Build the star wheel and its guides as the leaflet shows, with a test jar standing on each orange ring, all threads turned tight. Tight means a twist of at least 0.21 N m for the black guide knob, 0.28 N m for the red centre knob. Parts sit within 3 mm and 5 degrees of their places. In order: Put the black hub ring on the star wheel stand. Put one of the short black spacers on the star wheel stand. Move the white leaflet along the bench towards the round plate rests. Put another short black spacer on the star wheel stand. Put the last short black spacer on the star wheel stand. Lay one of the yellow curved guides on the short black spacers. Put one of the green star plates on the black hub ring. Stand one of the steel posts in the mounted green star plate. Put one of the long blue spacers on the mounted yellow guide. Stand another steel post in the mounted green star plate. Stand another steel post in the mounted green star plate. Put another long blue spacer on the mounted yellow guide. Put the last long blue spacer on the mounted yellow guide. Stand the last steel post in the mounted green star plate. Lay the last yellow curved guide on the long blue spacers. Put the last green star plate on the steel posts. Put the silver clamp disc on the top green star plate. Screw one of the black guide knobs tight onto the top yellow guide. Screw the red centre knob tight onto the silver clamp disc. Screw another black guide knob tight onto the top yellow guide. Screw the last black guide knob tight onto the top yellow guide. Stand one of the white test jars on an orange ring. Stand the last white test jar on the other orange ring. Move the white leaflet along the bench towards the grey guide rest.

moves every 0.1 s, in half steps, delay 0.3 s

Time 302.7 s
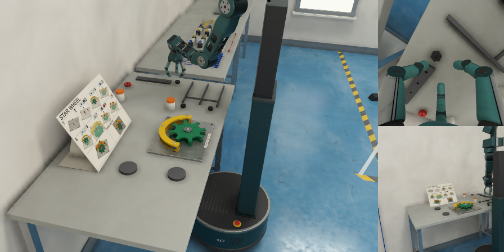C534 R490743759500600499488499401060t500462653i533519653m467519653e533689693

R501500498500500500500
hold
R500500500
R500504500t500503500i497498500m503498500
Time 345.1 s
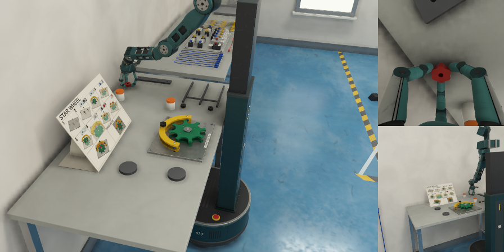C534 R415757749492600501537504407038t500473652i524514652m476514651e481677704

R500500500t500514494i481489491m517490492
hold
hold
hold
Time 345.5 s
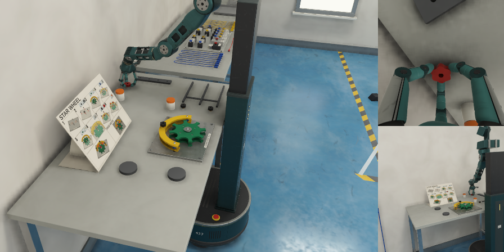C534 R415757749492600501537504407036t500474652i523513652m477514651e481677704

R499480497
R501460488500496500500
R503448463501490498500
R505446436499482494500
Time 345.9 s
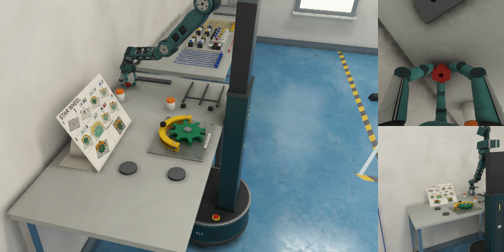C534 R415757749492600501537504407037t500474652i523514652m476514651e481677704

R500446413497476493500t500517493i478487489m520489490
R494448405497470493500t500519492i476486487m522487489
R496452401497466493500t500521491i473484485m525486487
R499458401496462492500
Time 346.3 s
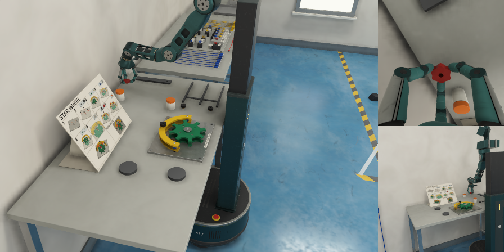C534 R415746740494600501545503411037t500474652i523513652m476514651e487683698

R505472400497462493500t500520491
R507484399498462496500
R516492397497462498500
R518492397494460498500
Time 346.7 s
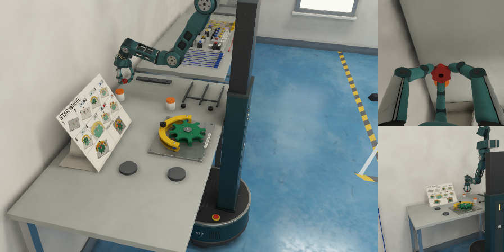C534 R415736719499600498566499425036t500474652i523513652m477513651e490686690

R519492400494462498500t500518492i476486487m522488488
R519490407496464499500t500520491i474485485m525486487
R518490423496472499500
R513492444498480499500t500514494i480489490m518490491
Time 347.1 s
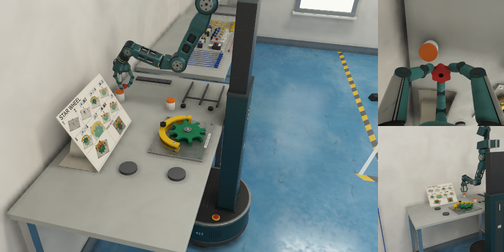C534 R418734697501600496584497447036t500474652i523513652m477513651e496690683

R507496471498488499500i481489491m517491492
R502498489
hold
hold
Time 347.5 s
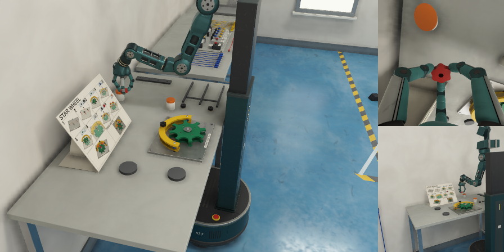C534 R422733682502600495593496463036t500474652i523513652m477513651e500692679

hold
hold
B497500501
B487500503
B472500506
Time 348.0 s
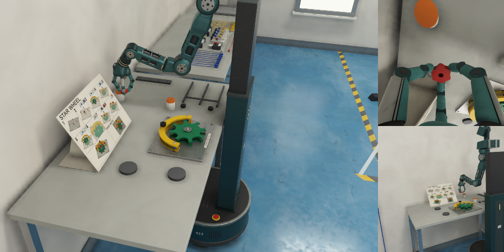C534 R422732682503600494593496464037t500474652i523513652m476514651e500692679

B458500507
B447500509
B440500511
B438500513
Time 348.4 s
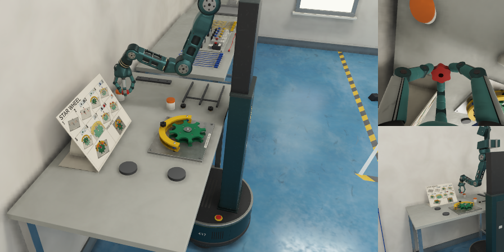C534 R425733679503600494594495465037t500474652i523513652m476514651e505692677

R499500502 B440500513
B446500513
B455500511
B467500508
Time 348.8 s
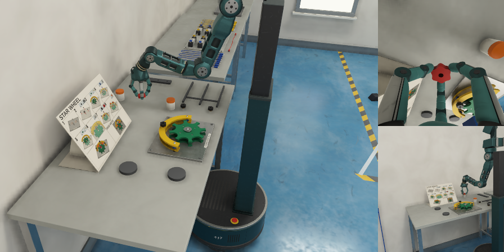C534 R450732669503600495595496468037t500474652i523513652m476514651e529692670

B482500505
B491500502
B487500499
B473500497
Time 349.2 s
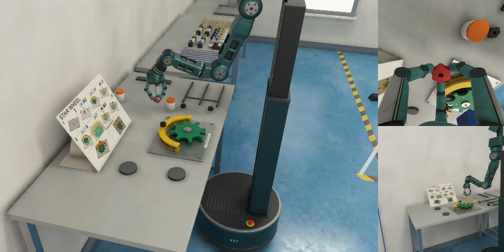C534 R470732661503600495596496471037t500474652i523513652m476514651e548692664

B459500495
B448500493
B440501492
B437501491
